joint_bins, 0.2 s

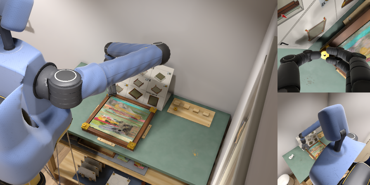R joints 82 25 -113 96 -64 -10 -63, 711 -78 45, 0 0 -100, -72 -69 0, 12, tips 0 -19 158, 15 15 160, -15 17 160. Torso joints 928. Base. Camera -646 -861 1571, 66 28 -70, 43 -90 5

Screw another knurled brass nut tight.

121 130 138 127 121 123 203 0 128 128 128 128 128 128 128 128 128 128 128 128 128
